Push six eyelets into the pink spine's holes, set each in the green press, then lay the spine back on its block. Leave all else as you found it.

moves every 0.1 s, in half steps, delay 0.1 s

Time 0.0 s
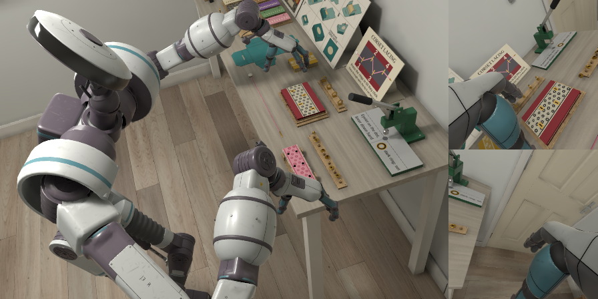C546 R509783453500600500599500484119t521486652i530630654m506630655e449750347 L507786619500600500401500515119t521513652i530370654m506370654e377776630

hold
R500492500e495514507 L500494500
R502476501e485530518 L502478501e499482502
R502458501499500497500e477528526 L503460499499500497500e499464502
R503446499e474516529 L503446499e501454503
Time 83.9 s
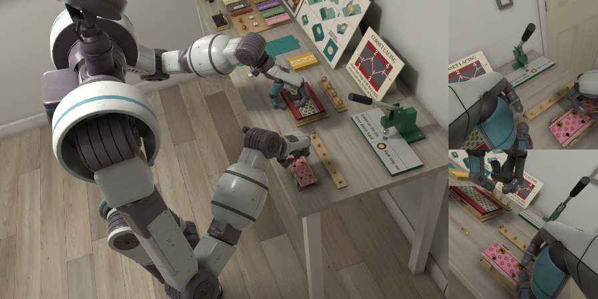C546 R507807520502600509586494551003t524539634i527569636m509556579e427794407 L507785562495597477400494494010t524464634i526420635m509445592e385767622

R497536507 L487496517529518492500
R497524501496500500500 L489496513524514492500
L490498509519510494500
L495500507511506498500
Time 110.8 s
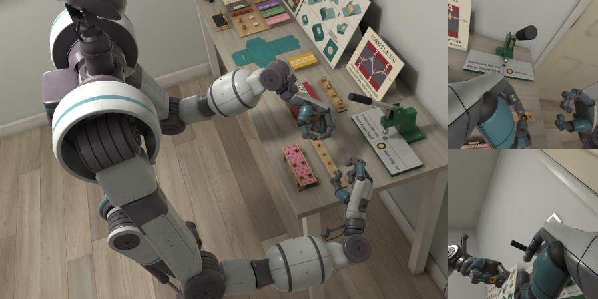C546 R542789494474500596568429519010t524537633i526580635m509554593e433793411 L526788523503556417415458469001t524458634i527428636m509445583e395793573

L499508504467482509500
L497508503467482507500e465508491
L497508501467484507500e464504504
L497508503467484507500e466506487
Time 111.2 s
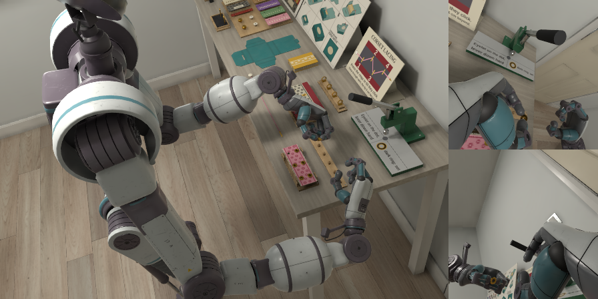C546 R542790494474500596568429519010t524537633i526580635m509554593e433793411 L526788523512535407422446470001t524458634i527428636m509445583e388795570

L497506503465482508500e465506485
L496510500467482509500e464504499
L497508501469484508500e469504492
L497506501472486506500e472506477
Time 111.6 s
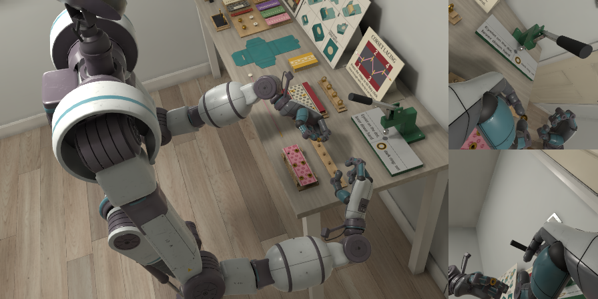C546 R542790494474500596568429519010t524537633i526580635m509554593e433793411 L526789523522513403429435475001t524458634i527428636m509445583e381796568

L498502499479488505500e478504485
L499504497486492503500
Le492500503
hold
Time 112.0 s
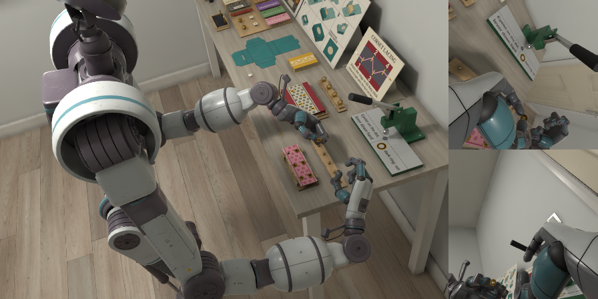C546 R541790494474500596568429519010t524537633i526580635m509554593e433793412 L526789522528500404432429480001t524458634i527428636m509445583e378797566

L499500502
hold
hold
R490498520
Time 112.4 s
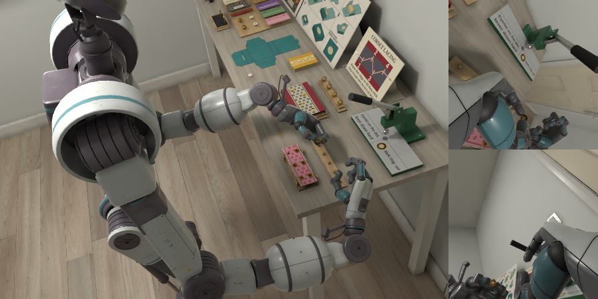C546 R542789494474500596568429519010t524537633i526580635m509554593e433793412 L526789523529500404432429480001t524458634i527428636m509445583e378797566

R478496541t500498500i500501500e483508511
R468494563e475510516
R462490571
R461488575
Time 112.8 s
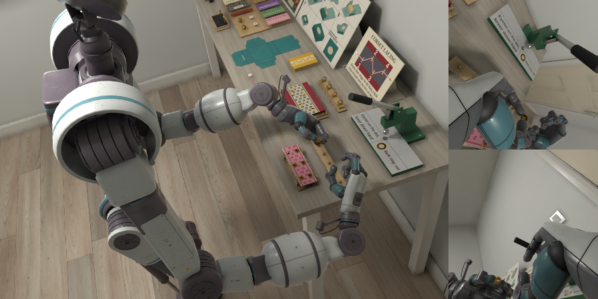C546 R537789504473500596568429519012t524535633i526581635m509554593e429795415 L526789523529500404432429480001t524458634i527428636m509445583e378797566

R463494569
R471496553
R479494537
R489498517
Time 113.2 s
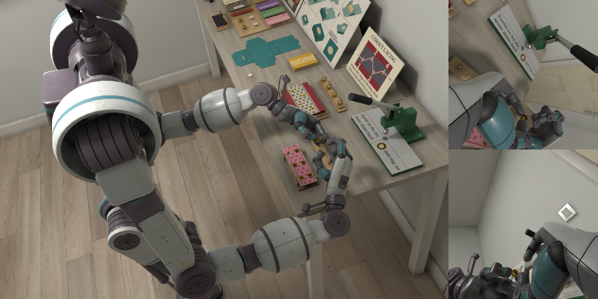C546 R530787517474500596568429519012t524535633i526581635m509554593e424797421 L526789523529500404432429480001t524458634i527428636m509445583e378797566

R495500507
hold
hold
R500496506e501498496
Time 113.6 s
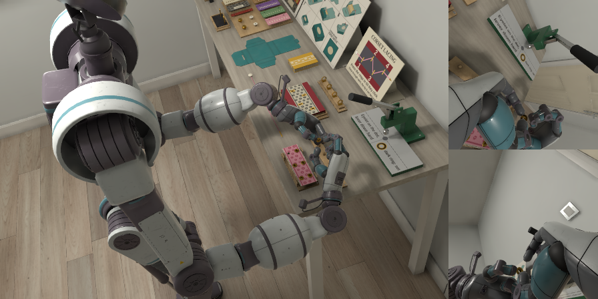C546 R529787519474500596568429519012t524535633i526581635m509554593e424797421 L526789523529500404432429480001t524458634i527428636m509445583e378797566

R499492513e503500499
R498492516e500500504
R496498516e497502507
R497498514e498500506
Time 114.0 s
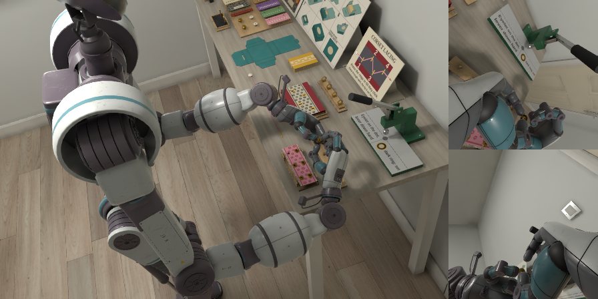C546 R528785522473500596568429519012t524535633i526581635m509554593e424797422 L526789523529500404432429480001t524458634i527428636m509445583e378797566

R496502509
R499500504
R499500502
Rt500501500i500498500
Rt500505500i500495500
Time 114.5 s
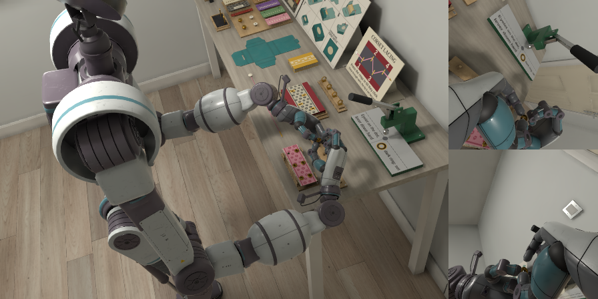C546 R528786523474500596568429519012t524535633i526581635m509554593e424797423 L526789523529500404432429480001t524458634i527428636m509445583e378797566

hold
Rt500501500i500495500
Rt500497500i500495500
Rt500497500i501495500
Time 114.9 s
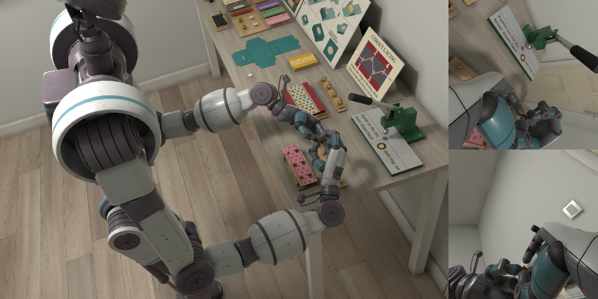C546 R528786523474500596568429519007t524537633i527574636m509554593e424797423 L526789523528500404432429480001t524458634i527428636m509445583e378797566

Ri500495500
Ri500495500
Ri500495500
Rt500501500i500499500
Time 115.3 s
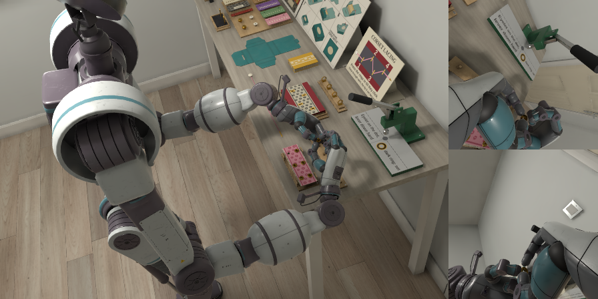C546 R528786523474500596568429519006t524535633i527568636m509554593e424797423 L526789523529500404432429480001t524458634i527428636m509445583e378797566

Rt500504499i500498498m500500499
Rt501506498i501496497m500499496
hold
Rt500503499i500497499m500500496
Rt500504499m500500496
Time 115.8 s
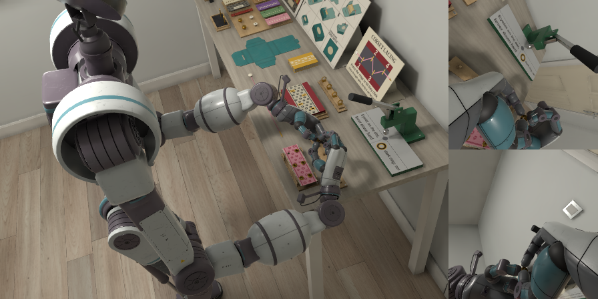C546 R528786523474500596568429519002t524538633i528567635m509553589e424797423 L526789523529500404432429480001t524458634i527428636m509445583e378797566

Rm500500496
Rm500500497
hold
Rm500501499
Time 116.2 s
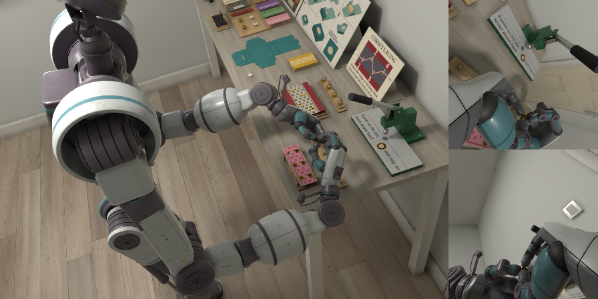C546 R528786523474500596568429519002t524538633i528567635m509554585e424797423 L526789523529500404432429480001t524458634i527428636m509445583e378797566

Lt500498499
Lt500499500i500501500
Lt500501500i500499500
hold
Lt500502500i500498500
Lt500502500
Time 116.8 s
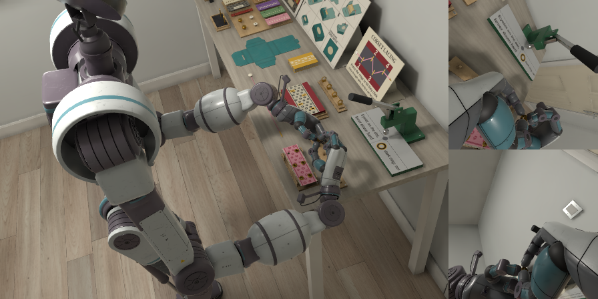C546 R528786523474500596568429519002t524538633i528567635m509555584e424797423 L526789523529500404432429480003t524460634i527427636m509445584e378797566

Lt500503500i499496500m500500502
Lt500505500i499493500m500501506
Lt500504500m500500507
Lt501502500m500500506
hold
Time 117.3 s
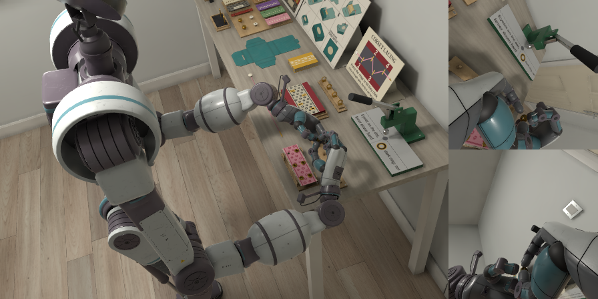C546 R528786523474500596568429519002t524538633i528567635m509555584e424797423 L526789523529500404432429480011t524464634i526420636m509445590e378797566

Lm500500502
hold
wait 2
R504500484 L492500527
R506500474497502501500 L484500554503502499500
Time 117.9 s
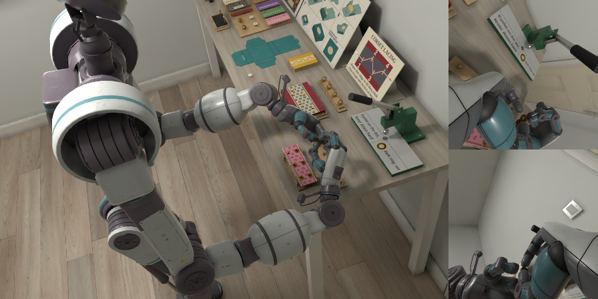C546 R528786523473500596568429519002t524538633i528567635m509555584e424797422 L526789523528500404432429480011t525464634i526420636m509445593e377797567

R494500481487504499500 L481498561511506498500
R482500497475506499500 L485496550519512494500
R476498508468508499500 L488492536527516491500
R472500511466510500500 L489492528531518491500
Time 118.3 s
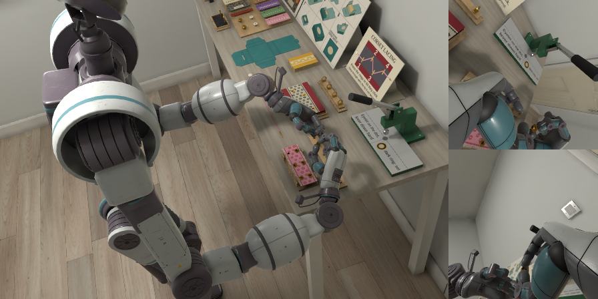C546 R526786520477512596569432525002t524538633i528567635m509555584e421796412 L522789535523509403429434477011t525464634i526420636m509445593e377793579

R472500513464512499500e498476409 L491492524533518491500
R469500514462510498500e514466401 L491492524533518491500
R469500514462510498500e533456397 L491492522533518491500
R472500513464510499500e552444396 L491492522531518491500
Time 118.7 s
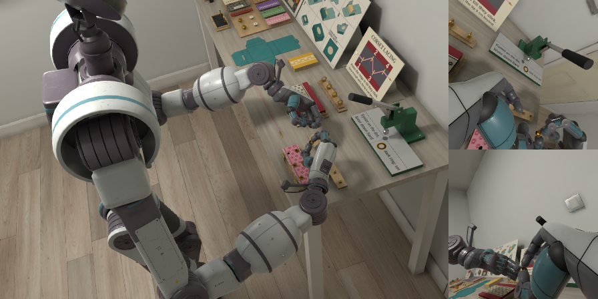C546 R520788523483537591571440538002t524538633i528567635m509555584e424789393 L519788540512531406422445472011t525464634i526420636m509445593e380788591

R474500512470510499500e563440406 L491494518527516491500
R477498510475508497500e550454436 L492494516524514494500
R477498510477506498500 L492496516521512495500
R478496513475506499500 L492494516524514494500
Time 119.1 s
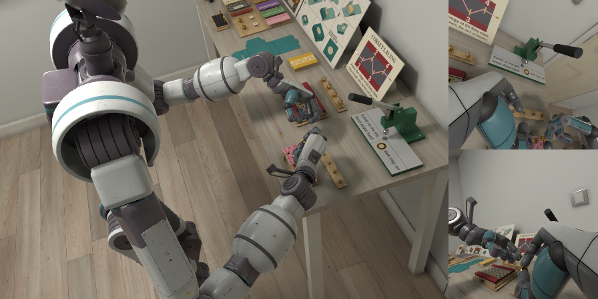C546 R516789525488555583573448544002t524538633i528567635m509555584e433781380 L517787544505547412416454471011t525464634i526420636m509445593e381785597

R475498514470508499500e464534544 L490492520527516491500
R475500516467510498500e461538558 L490490522530518490500
R475502516462512498500e466538566 L490494522531518491500
R477500517462512498500e476534570 L490492520533518491500
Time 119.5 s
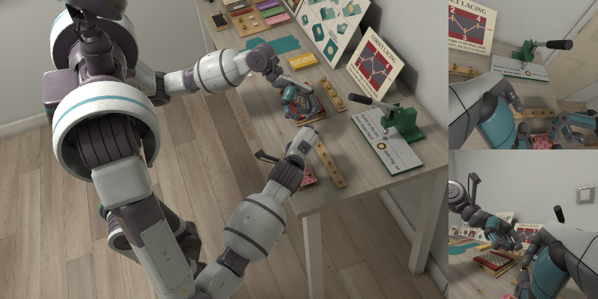C546 R511790528492570571575458550002t524538633i528567635m509555584e427786386 L515787548499563422411465473011t525464634i526420636m509445593e383780605

R477504517462510498500 L488496519533518493500
R478512517462510498500 L488494521533518491500
R482520519462510498500 L488492519531518491500
R488532519461510500500 L488494519531518491500
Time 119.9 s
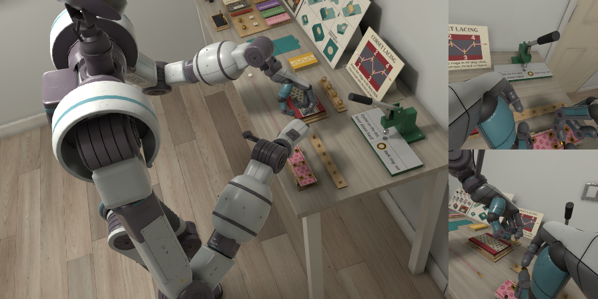C546 R505792531498588547580473554002t524538633i528567635m509555584e423793404 L512786554494582443405478479011t525464634i526420636m509445593e386773615

R494540521461510500500 L488494519531520491500
R497548520462510498500 L488494519533518491500
R497548520462508498500 L487496518533518491500
R495546519464508499500 L487494518531518491500
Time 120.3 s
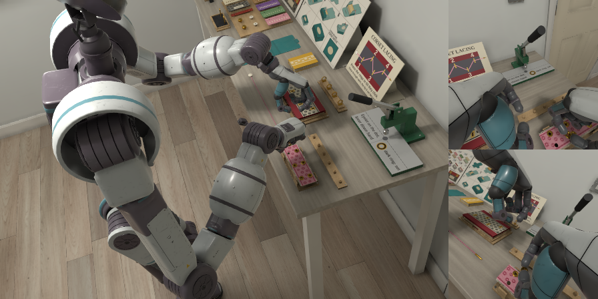C546 R504802534501598522584487553002t524538633i528567635m509555584e426796418 L510785559494593465401489488011t525464634i526420636m509445593e386767621

R497542518468508501500 L486494520531518491500
R495540513477506500500 L487496518531518491500
R497536507487502499500 L487498517531518492500
R499526502 L489498513526514495500
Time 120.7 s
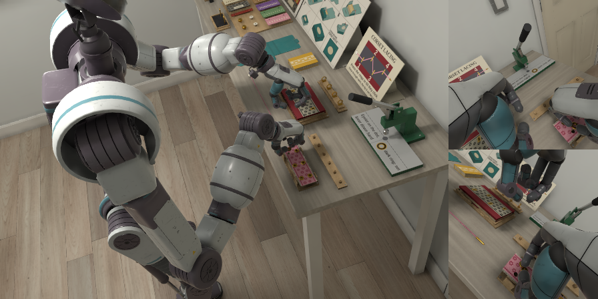C546 R503811536501600502586498550002t524538633i528567635m509555584e428797426 L507785564498599488400497499011t525464634i526420636m509445593e386762626

L492496510519510494500
R500502500 L494498504510506497500
hold
L499502502500502500500
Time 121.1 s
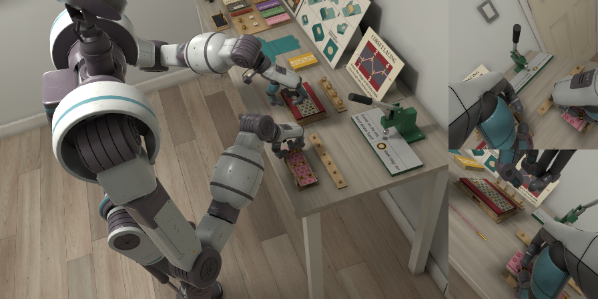C546 R503813536501600501586498550002t524538633i528567635m509555584e427797426 L505784566500600500400500506011t525464634i526420636m509445593e385761628

hold
hold
hold
R499500502e510498495
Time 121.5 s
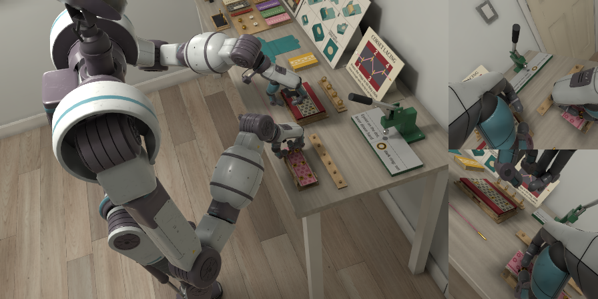C546 R503813536501600501586498550002t524538633i528567635m509555584e427797426 L505784567500600500400500506011t525464634i526420636m509445593e385760628

R497502507e517496494
R499504508e522494493
R500504506e523492490
Re521492489
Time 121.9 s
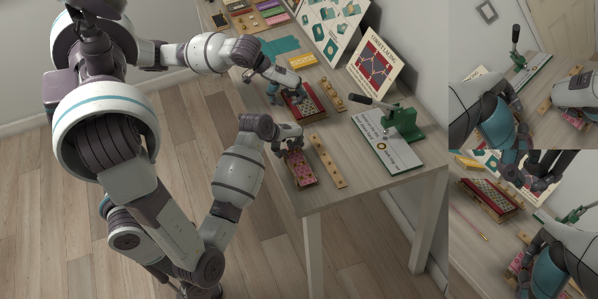C546 R503814538502600501586498550002t524538633i528567635m509555584e432796424 L506784567500600500400500506011t525464634i526420636m509445593e385760628

R500502500
R498504499 L500500500
R498504499
R500504500
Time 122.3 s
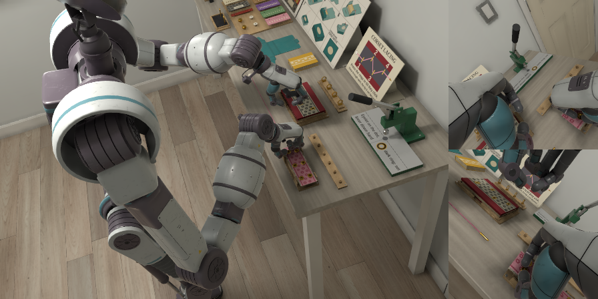C546 R503814538502600501586498550002t524538633i528567635m509555584e433795423 L506784567500600500400500506011t525464634i526420636m509445593e385760628

hold
R500500500
hold
hold
